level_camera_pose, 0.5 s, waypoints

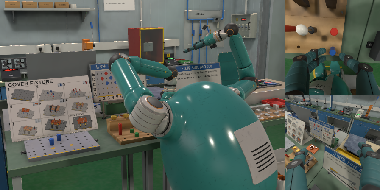R 263 144 1713, -77 42 49, 49 -11 86, 126, tips 0 -75 146, 12 74 147, -12 74 147. L 128 474 1478, 0 100 -1, 91 1 42, 33, tips 0 26 145, 12 -25 146, -12 -24 146. Base. Camera 547, 0 23 97, 100 1 0
R566536678423542549549489586126t500500500i500500500m500500500 L532619620500600499591501542033t500500500i500500500m500500500 B500500500

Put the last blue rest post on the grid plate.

L532620620500600499591500542033m500499500
